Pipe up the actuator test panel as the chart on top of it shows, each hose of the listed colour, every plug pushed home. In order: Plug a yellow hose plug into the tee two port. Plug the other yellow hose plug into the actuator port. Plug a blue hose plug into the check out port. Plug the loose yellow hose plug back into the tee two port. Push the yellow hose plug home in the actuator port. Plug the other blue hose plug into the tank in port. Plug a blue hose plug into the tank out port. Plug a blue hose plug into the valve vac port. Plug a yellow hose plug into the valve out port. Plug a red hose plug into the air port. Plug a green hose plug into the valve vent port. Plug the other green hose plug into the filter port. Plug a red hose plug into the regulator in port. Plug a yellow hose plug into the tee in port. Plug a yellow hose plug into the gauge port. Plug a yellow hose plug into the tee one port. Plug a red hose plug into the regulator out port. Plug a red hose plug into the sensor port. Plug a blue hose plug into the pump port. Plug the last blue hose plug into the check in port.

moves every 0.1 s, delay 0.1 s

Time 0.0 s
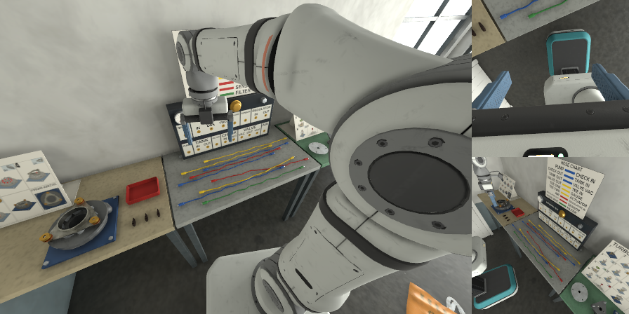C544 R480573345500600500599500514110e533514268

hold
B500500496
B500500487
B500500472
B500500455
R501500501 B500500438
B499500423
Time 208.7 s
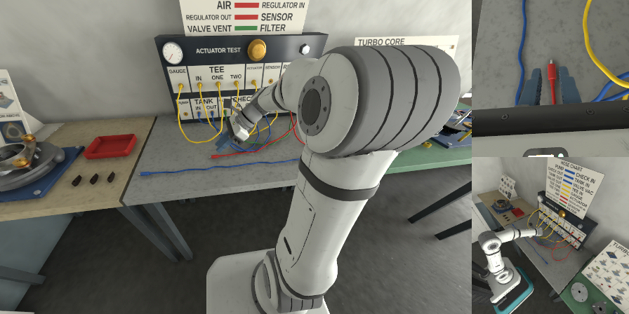C544 R482595364432572486480500598023e531516287

R495506499
R491512499499501500500
R490518499
R492520499500501500500
R496517499
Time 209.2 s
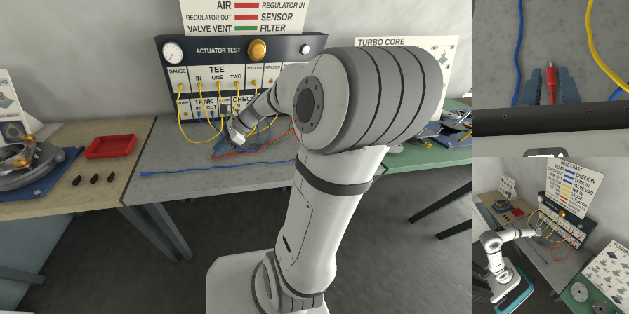C544 R479602363432572486481501598023e530516289

R498512499
R500506500
R500502500
hold
R500500500500501500477
hold
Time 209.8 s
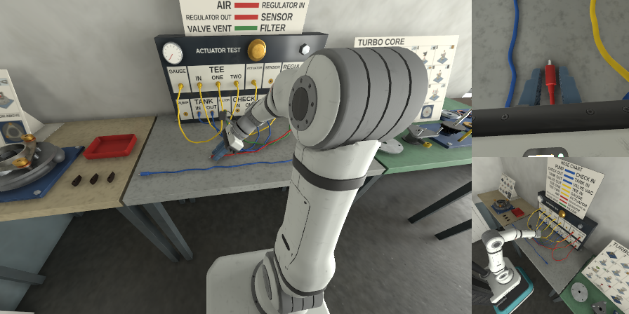C544 R478605363432572487481500598023e530517291

hold
hold
hold
hold
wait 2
R500488500
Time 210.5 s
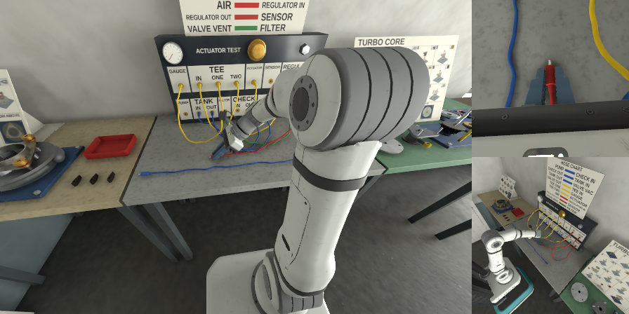C544 R478605363432572487482500598012e530517291

R501475501
R508465506500505500500
R515462513500510500500
R520464517500515500500
R522470519500518500500
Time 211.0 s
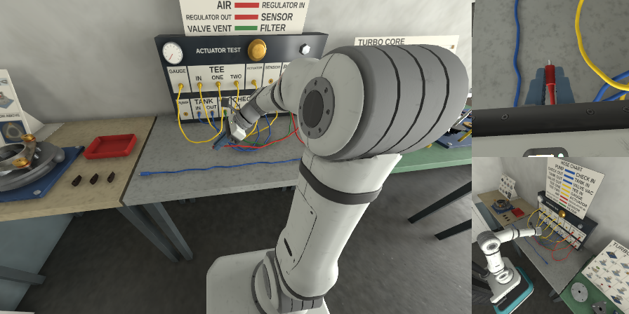C544 R481592366431572492489500599012e531515284

R525475521500520500500
R527479522500520499500
R528480523500520499500
R528482523501519500500
R528483523501519500500
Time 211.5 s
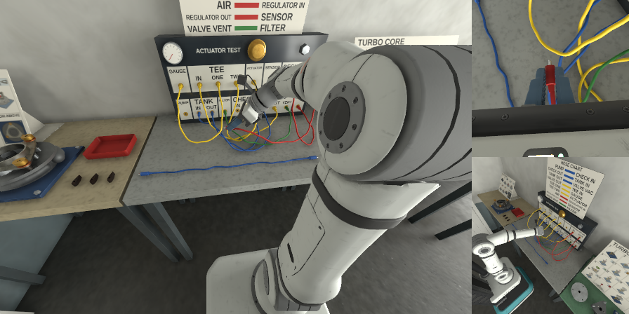C544 R495579377433572516524501597012e533514277

R529483524500520499500
R529484524500520499500
R529484524500520500500
R529484524500520500500
R530484524500520499500
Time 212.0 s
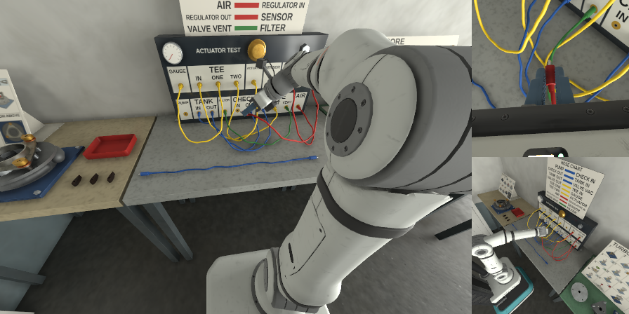C544 R512569391444572540559501580012e534514275

R529484524501520499500
R529484524501520499500
R528484525500520500500
R528485526500520500500
R527486527501520499500
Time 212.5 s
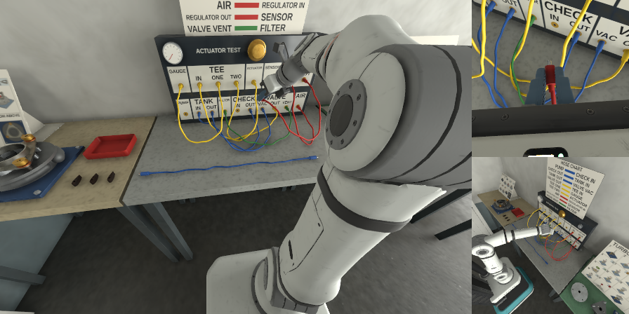C544 R527561404462573557584501554012e535515278

R526487529501520499500
R524489532500519499500
R522491535500519500500
R517494538500516500500
R511498540501511500500
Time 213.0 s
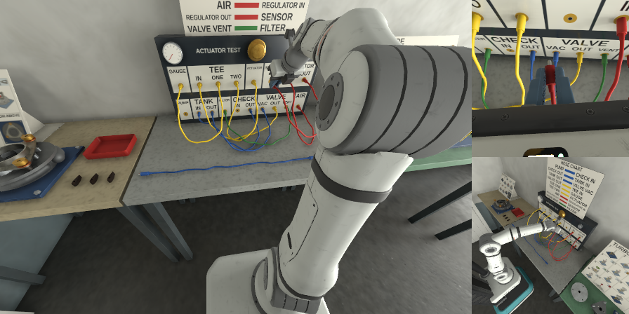C544 R540555420485573567598500522012e536517291

R505502534
R500504524501502500500
R499502511
R499501504
hold
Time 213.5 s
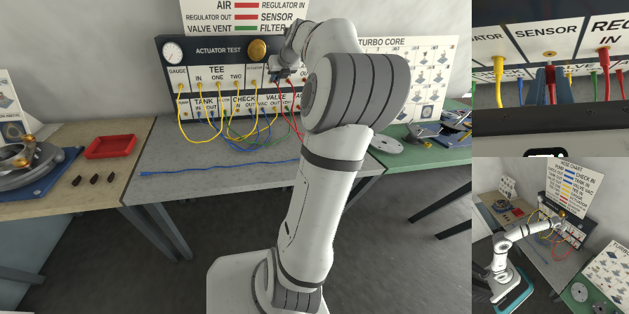C544 R542556433490573568599500514012e537520301

hold
R500504501
R500508502
R499509504501500500500
R499506504
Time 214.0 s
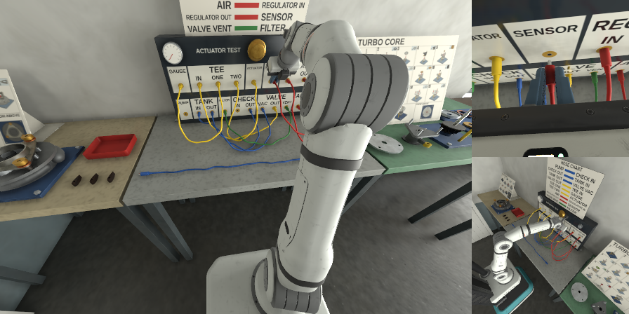C544 R542558434490572568599500514012e537520302

R499502505
R499501507
R499500508
R499500507
R499500507
